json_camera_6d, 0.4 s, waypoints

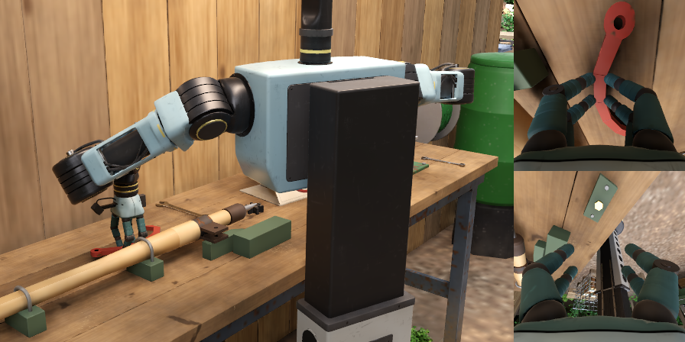R 199 -9 1718, -6 100 -4, 98 5 -16, 68, tips 19 -42 131, 19 42 131, -19 42 131, -19 -42 131. L -320 184 1621, 0 96 28, -61 -23 76, 10, tips 19 14 129, 19 -13 131, -19 -12 131, -19 14 130. Base. Camera 681, 0 -96 -30
{"right": {"position": [0.199, -0.009, 1.718], "rotation": [0.162, 0.053, 0.985, 0.985, 0.053, -0.164], "gripper": 0.068, "thumb": [0.019, -0.042, 0.131], "index": [0.019, 0.042, 0.131], "middle": [-0.019, 0.042, 0.131], "ring": [-0.019, -0.042, 0.131]}, "left": {"position": [-0.320, 0.184, 1.621], "rotation": [-0.792, 0.173, -0.586, -0.611, -0.225, 0.759], "gripper": 0.010, "thumb": [0.019, 0.014, 0.129], "index": [0.019, -0.013, 0.131], "middle": [-0.019, -0.012, 0.131], "ring": [-0.019, 0.014, 0.130]}, "base": [0.000, 0.000, 0.000]}

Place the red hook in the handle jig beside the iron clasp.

{"right": {"position": [0.200, -0.009, 1.718], "rotation": [0.162, 0.053, 0.985, 0.985, 0.053, -0.164], "gripper": 0.068, "thumb": [0.018, -0.041, 0.130], "index": [0.019, 0.043, 0.131], "middle": [-0.019, 0.043, 0.131], "ring": [-0.019, -0.041, 0.131]}, "left": {"position": [-0.240, 0.093, 1.625], "rotation": [-0.803, 0.225, -0.552, -0.591, -0.183, 0.786], "gripper": 0.000, "thumb": [0.019, -0.021, 0.106], "index": [0.019, 0.034, 0.084], "middle": [-0.019, 0.035, 0.085], "ring": [-0.019, -0.034, 0.084]}, "base": [0.000, 0.000, 0.000]}
